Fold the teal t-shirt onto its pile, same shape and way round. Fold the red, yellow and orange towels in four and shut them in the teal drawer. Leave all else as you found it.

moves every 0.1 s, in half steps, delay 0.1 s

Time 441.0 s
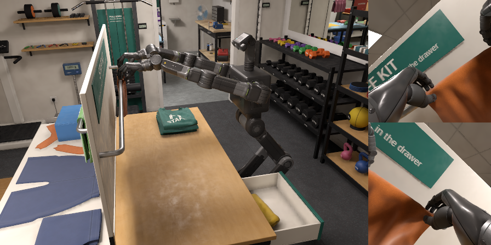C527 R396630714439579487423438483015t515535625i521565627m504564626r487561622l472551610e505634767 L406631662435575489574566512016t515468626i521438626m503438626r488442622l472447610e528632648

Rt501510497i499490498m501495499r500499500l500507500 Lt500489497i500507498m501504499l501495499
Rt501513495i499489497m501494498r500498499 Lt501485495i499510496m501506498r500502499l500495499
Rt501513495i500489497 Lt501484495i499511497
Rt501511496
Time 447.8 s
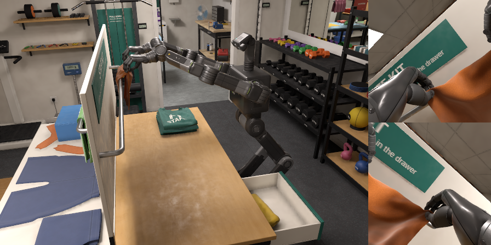C527 R404620716440579487423438483000t515544623i523558625m504559624r488556620l472556610e507630773 L415620664439578487577562516000t514457623i520442626m504443624r488448620l472446609e532623641

R540482506e511488527 L540482502i500520491
R543482509t505528484r500499500e514488532 L546484504
R549484510 L552486505r500501500e518478461
R551486511 L554488505i504520492e522476462
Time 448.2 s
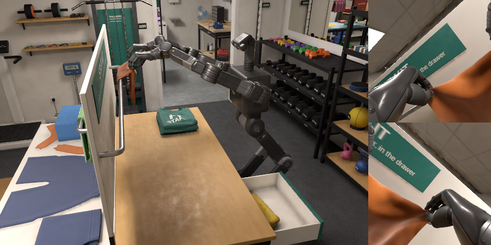C527 R412617719440579487423438483000t515544623i523558625m504559624r488556620l472556610e510628780 L423617665440579486577561517000t513457623i516442625m503443624r488448620l472446609e535619635

R553490511r500499500 L554490505
R555494511 L554494505502500500500r500502499
R555498510 L556498506m501509496
R556504508r500499500 L558504504
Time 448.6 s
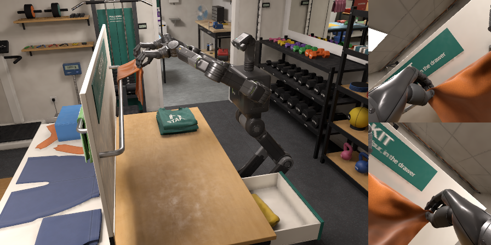C527 R423616721440579487423438483000t515544622i523558625m504559624r488555620l472556610e513627788 L434616667440579487577562517000t515457623i520442626m504443625r488449620l472446609e539615627

R560510506 L560510504
R562514507 L561514503l500501501e521490468
R560516506r500499500e521504537 L563516503e523490468
R558520506 L561520501e521492470
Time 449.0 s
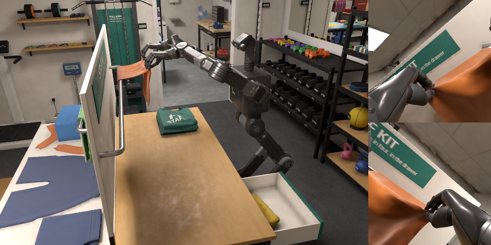C527 R435619723439579487423438483000t515544622i523558625m504559624r488554620l472556610e517629796 L446619668439578487577562517000t516457623i521442626m504443625r488449620l472446609e544613619

R558522506 L560522498
R555524501r500499500 L555524493
R552524497500500498500 L551526490
R550526488501500496500 L550526484501500496500
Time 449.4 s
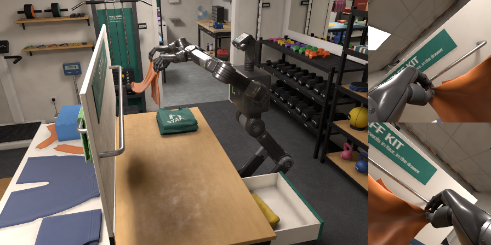C527 R446624725440579487423438483000t515544622i523558625m504559624r488553620l472556610e521631803 L458624668439579487577562517000t516457623i521442626m504443625r488450620l472447610e548612612

R549528482r500499500 L552528478
R551532472 L551532472
R550534466500500498500 L548536465501500496500e527508459
R547536463501500496500r500499500 L547536463
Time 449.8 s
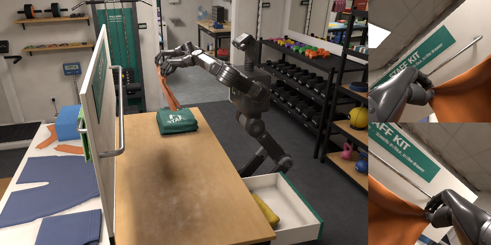C527 R456631721441579487422439483000t515544622i523558625m504559624r488552620l472556610e521632805 L468631663441579487578561517000t516457623i521442626m504443625r488450620l472447610e552614604

R543538462 L543536462
R538538463e488494479 L538538465500500498500
R534536464501500496500r500499500 L534538466501500496500
R531536468501500494500 L529536467499500494500
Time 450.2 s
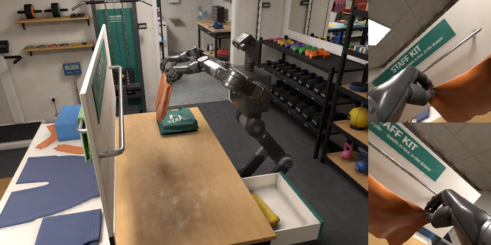C527 R465639713442581487421441483000t515544622i523558625m504559624r488551620l472556610e519632802 L477639656442580488579559517000t516457623i521442626m504443625r488450620l472447610e558617595

R527538469502500492500 L527536469500500492500
R525536470502500492500r500499500 L525536470502500490500
R523536470504500491500 L525536470502500490500
R522534472502500492500 L522536472502500492500e524516474
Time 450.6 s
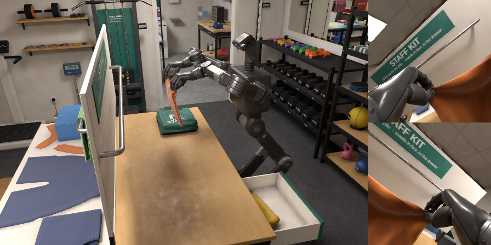C527 R470647707446584488418445482000t515544623i523558625m504559624r488550620l472556610e515632796 L482647649447584488582555518000t516457623i521442626m504443625r488450620l472447610e562622588

R520534474502500492500r500501500 L520536474502500492500e523514478
R519534475502500492500r500502501 L520534474502500492500
R517532477501500494500e487502475 L517532475502500492500
R516532475501500494500r500499500e487500473 L515532477501500494500
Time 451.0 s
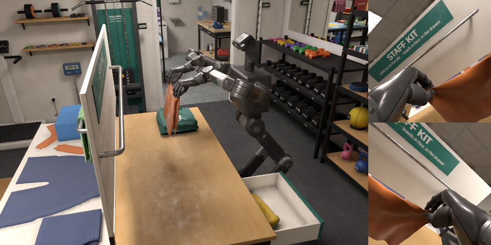C527 R474655701451587490415450482000t515544623i523558625m504559624r488551621l472556610e512633790 L486655643451587489585550518000t516457623i521442626m504443625r488450620l472447610e567626583

R515532477501500494500r500500499e487504473 L515532477501500494500
R513532478501500494500e487508475 L513532478501498494500
R510530480501498494500r500501500e490506480 L510528480501500494500
R508526481501500494500r500499500 L508526481501500494500
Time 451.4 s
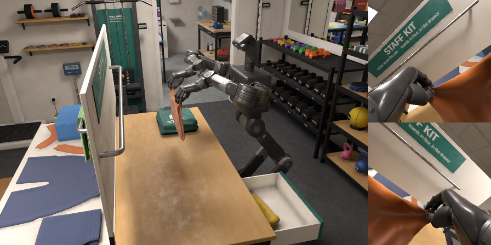C527 R477663696455589490413454481000t515544623i523558625m504559624r488551620l472556610e509634785 L489663639455589490587546519000t516457623i521442626m504443625r488450620l472447610e571630579

R510526482501500494500 L508526481
R508522483501500496500 L508524483501500496500
R505520487501500496500 L507520487501500496500
R504512493 L506510493
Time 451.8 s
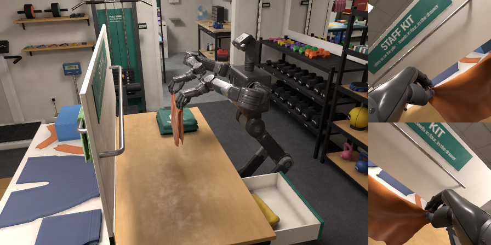C527 R478668692458590491412457481000t515544623i523558625m504559624r488550620l472556610e507636780 L490669634458590491588543520000t516457623i521442626m504443625r488450620l472447610e574634576

hold
R504498503 L502498502
hold
hold
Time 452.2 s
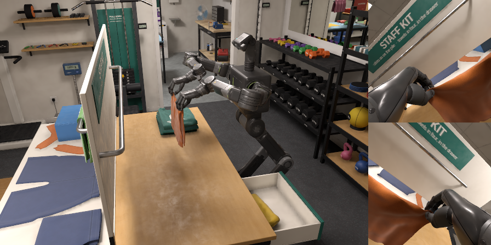C527 R478670691459591491411458481000t515544623i523558625m504559624r488550620l472556610e507636779 L490670634459591491588542520000t516457623i521442626m504443625r488450620l472447610e575635575

hold
hold
R501498504 L500496502
L499496504
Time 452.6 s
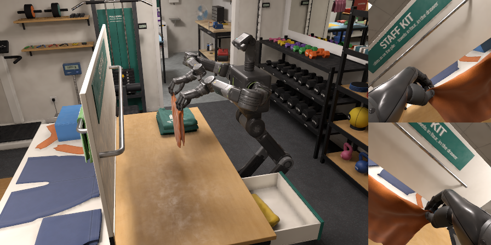C527 R478670691459591491411458481000t515544623i523558625m504559624r488550620l472556610e507636779 L490670634459591491588542520000t516457623i521442626m504443625r488450620l472447610e575635576

hold
R502498502
hold
hold
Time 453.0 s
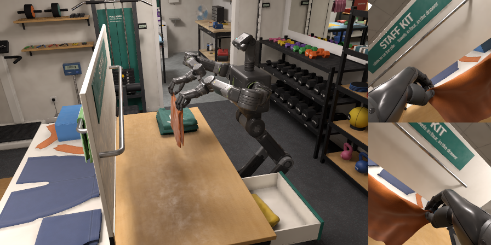C527 R478670691459591491411458481000t515544623i523558625m504559624r488550620l472556610e507636779 L490670634459591491588542520000t516457623i521442626m504443625r488450620l472447610e574635576

hold
hold
hold
hold
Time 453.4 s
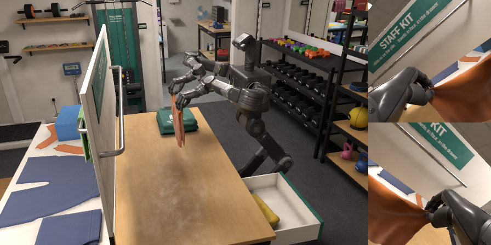C527 R478670691459591491411458481000t515544623i523558625m504559624r488550620l472556610e507636779 L490670634459591491588542520000t516457623i521442626m504443625r488450620l472447610e574635576

hold
hold
hold
hold
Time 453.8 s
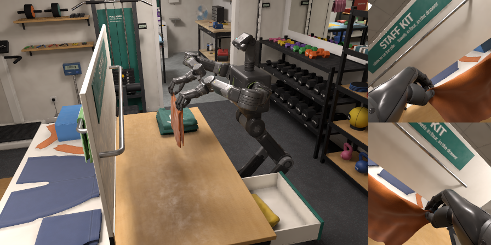C527 R478670691459591491411458481000t515544623i523558625m504559624r488550620l472556610e507636779 L490670634459591491588542520000t516457623i521442626m504443625r488450620l472447610e574635576

hold
hold
hold
hold
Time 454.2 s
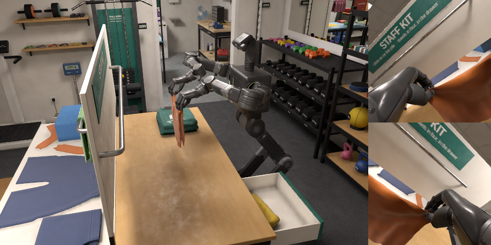C527 R478670691459591491411458481000t515544623i523558625m504559624r488550620l472556610e507636779 L490670634459591491588542520000t516457623i521442626m504443625r488450620l472447610e574635576

hold
hold
hold
hold
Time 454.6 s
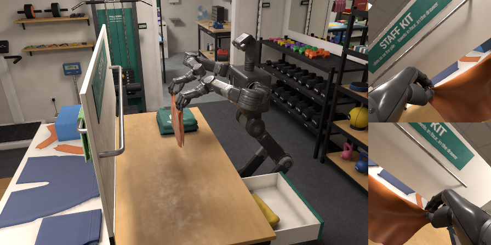C527 R478670691459591491411458481000t515544623i523558625m504559624r488550620l472556610e507636779 L490670634459591491588542520000t516457623i521442626m504443625r488450620l472447610e574635576

hold
hold
hold
hold
hold
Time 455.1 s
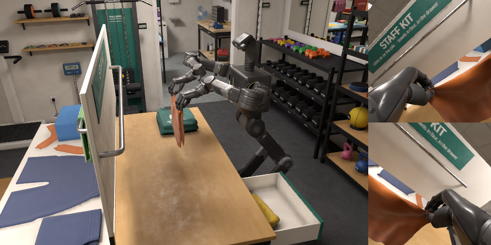C527 R478670691459591491411458481000t515544623i523558625m504559624r488550620l472556610e507636779 L490670634459591491588542520000t516457623i521442626m504443625r488450620l472447610e574635576

hold
R504498503
R513504505500498498500 L514504503500502498500
R523510505501498496500 L526510503501502496500
R530514504501498496500 L532514503501502494500
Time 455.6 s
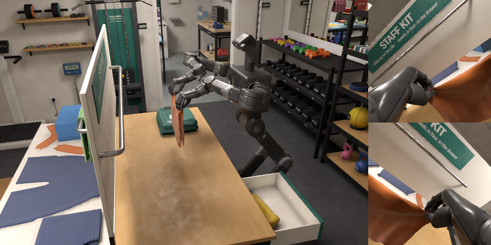C527 R479670691460591491411459480000t515544623i523558625m504559624r488550620l472556610e507637779 L491670634459591491589542519000t516457623i521442626m504443625r488450620l472447610e575635575

R532516505501496496500 L532516503501502494500
R532518505501496494500 L532518503499504494500
R529520506501498494500 L530518504499504494500
R527520506502498492500 L530520504501504494500
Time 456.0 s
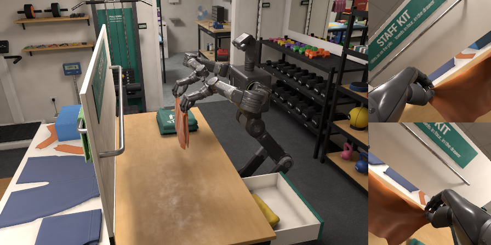C527 R485674692463592491410462478000t515544623i523558625m504559624r488550620l472556610e506638779 L497674634462592493591538518000t516457623i521442626m504443625r488450620l472447610e578637574

R528522504504496493500e500502500 L528522502502504492500e516506493
R526522503504496493500e500502500 L526522501502504492500e518502492
R524522503502496492500e498508502 L524522501502504492500
R520524504502496492500e498512502 L522524503502504492500
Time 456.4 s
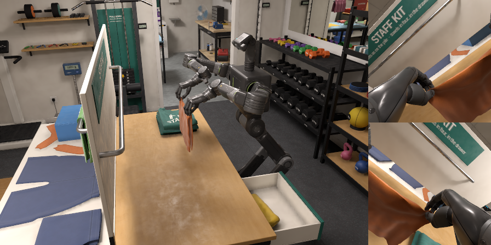C527 R491679693468594492409467475000t515544623i523558625m504559624r488550620l472556610e506639779 L503679635467594494593534515000t516457623i521442626m504444625r488450620l472447610e581638572

R518526504502494492500e499512506 L520524502500504492500
R514528503502494492500e500512502 L514526501500504492500
R507526504502496490500 L510526500502504490500
R502526502502498492500 L504526501502504492500
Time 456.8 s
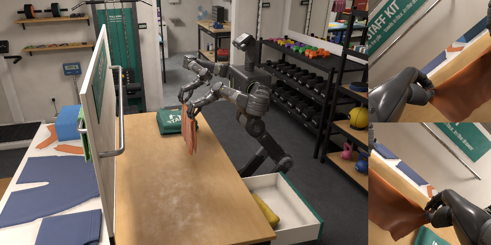C527 R494685693473596492408472471000t515544623i523558625m504559624r488550620l472556610e506642780 L507685635472596496595528513000t516457623i521442626m504444625r488450620l472447610e584641571

R498530502501498494500 L500528502501502494500
R490528500501500496500 L490528500501500494500
R480528498501502496500 L482528498501498496500
R471528494501502496500 L472528496499496496500
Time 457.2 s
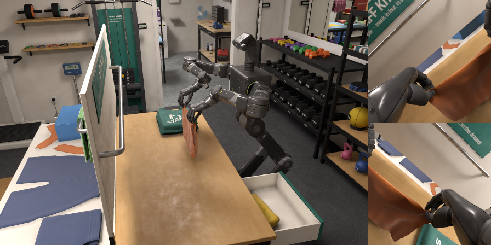C527 R494691693478597493407477470000t515544623i523558625m504559624r488550620l472556610e505645780 L507691634477597498597523512000t516457623i521442626m504444625r488450620l472447610e583643571

R464528495501504496500 L464528495
R458530493 L458528493501498496500
R455530493500502498500e497514493 L457530491501498496500
R455530493501502496500e497512493 L455530491500496498500
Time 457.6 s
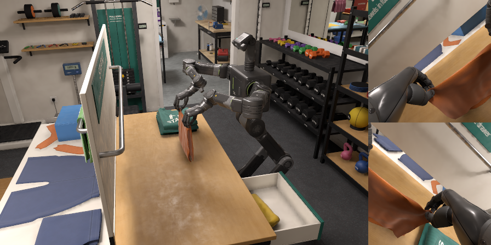C527 R486698691481598494406480472000t515544623i523558625m504559624r488550620l472556610e504650779 L500698633480598497597520514000t516457623i521442626m504444625r488450620l472447610e577645572

R455528493501504496500e496516491 L455530491500496498500
R459530491e496518489 L457530493500498498500e470508514
R463532492500502500500 L460530494500498498500e470508514
R464532495500502500500t505529484 L462530494e473510513
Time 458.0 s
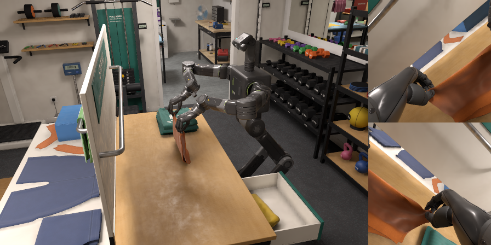C527 R477705689483598495405483473000t515544623i523558625m504559624r488550620l472556610e503653777 L490705631483598497597518516000t516457623i521442626m504444625r488450620l472447610e571647575

R464534495500502500500 L464534495500498500500e473516513
R464532495500502500500 L465534493500496500500e473514511
R466532495500502500500 L467532493
R466532495500504502500 L466530495500498502500
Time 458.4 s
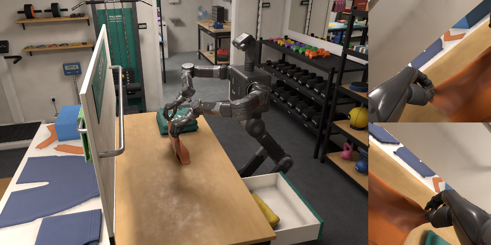C527 R469712687484599496405483475000t515544623i523558625m504559624r488550620l472556610e503657775 L482712629484599497597517518000t516457623i521442626m504444625r488450620l472447610e565649577

R466534495 L467534493
R467534493 L467534493500498500500
R467532493498502500500 L469532493
R468532495 L468532495500498502500
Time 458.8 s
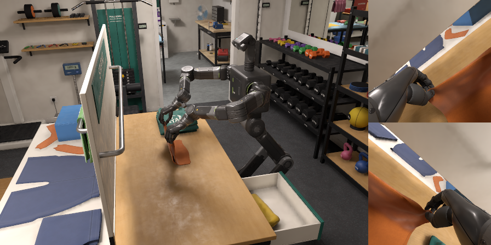C527 R461720685483599497404483476000t515544623i523558625m504559624r488550620l472556610e502662771 L474720627484599497597517519000t516457623i521442626m504444625r488450620l472447610e560653580

R468532495500502500500e498516481 L468532495500496502500
R470534496500502502500e498514479 L468532495e474514519
R470534496500502502500 L471532494
R470532496 L470532496
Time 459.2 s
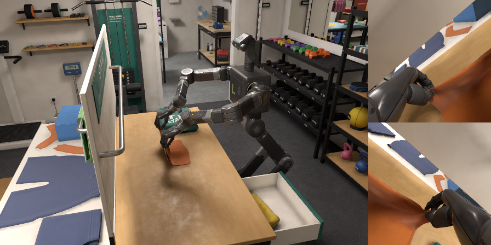C527 R454727684483599497404483478000t515544623i523558625m504559624r488550620l472556610e502665767 L467727626483599497596517521000t516457623i521442626m504444625r488450620l472447610e556657583

R470532496 L470534496500498502500
R471534494500500502500 L471534494
R470536496 L471534494500500502500
R470536496 L471536494
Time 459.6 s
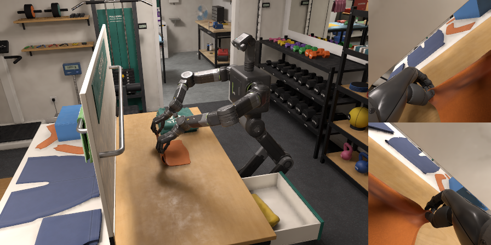C527 R447735683483598497404483478000t515544623i523558625m504559624r488550620l472556610e502670763 L460735624483598496596517521000t516457623i521442626m504444625r488450620l472447610e551661587

R470534496499502504500 L470536496500500502500
R473534494 L473532494499500504500e479520524
R477530495 L476530497
R480526498 L478526497
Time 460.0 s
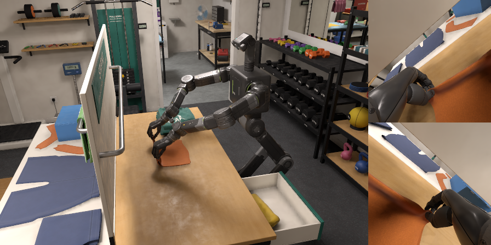C527 R440743681482598497404481479000t515544623i523558625m504559624r488550620l472556610e503675758 L453743623482598496596519521000t516457623i521442626m504444625r488450620l472447610e547666592

R482524498498500502500e504512480 L482524496
R486520497 L484518497500500502500
R488516499500500502500 L488516498
R492514500 L492514500
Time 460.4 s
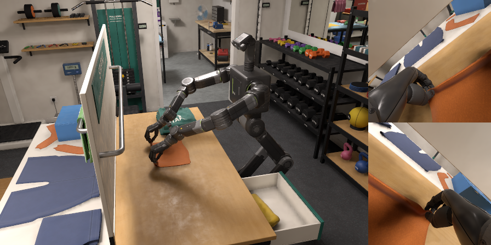C527 R436749680481598496404481479000t515544623i523558625m504559624r488550620l472556610e503678754 L449749622481598496596519521000t516457623i521442626m504444625r488450620l472447610e544670596

R494510499500500500500 L494510501
R496506501501500496500 L496508501500498498500
R496504501501500494500 L496504499501498494500
R496504499501500494500 L498502502502500492500
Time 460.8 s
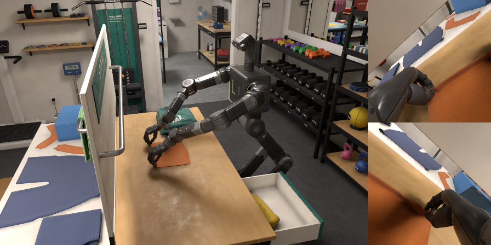C527 R434752680482598496404482479000t515544623i523558625m504559624r488550620l472556610e504680751 L447752621481598496596519521000t516457623i521442626m504444625r488450620l472447610e543672598

R498502500501500494500 L498500500500500492500
R502500502501500494500 L500500500
R502498502500500498500 L500498500500500498500
L502498502
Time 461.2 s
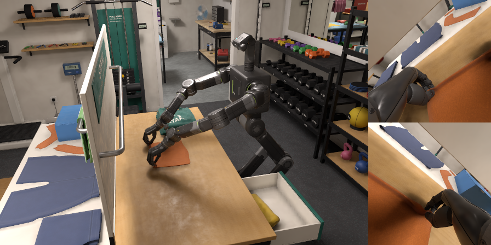C527 R434752679486599497403486479000t515544623i523558625m504559624r488550620l472556610e504680749 L447753621486599497597514522000t516457623i521442626m504444625r488450620l472447610e541671600

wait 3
R502500502
R501500504
hold
R502500502
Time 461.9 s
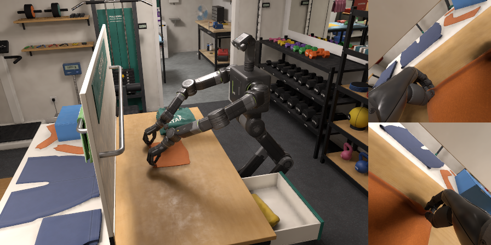C527 R434753680486599497403486479000t515544623i523558625m504559624r488550620l472556610e504680749 L447753621487599497597514522000t516457623i521442626m504444625r488450620l472447610e541671600

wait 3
Rt504524487i497485493m501494497r500503501l500501500 Lt503475487i499517493m500506497r499498501l500498500
R502498502t502506496i498497498m500503500r499511502l500508500 L502496500t501493496i500504498m500496500r499489502l500492500
Rt501483501i499511500m500512501r499519502l499515500 Lt500515501i500489500m500486501r499481502l499485500
Rt501475502i500515500m500515501r500521501l500515500 Lt500523502i501484500m500485501r500479501l500483500
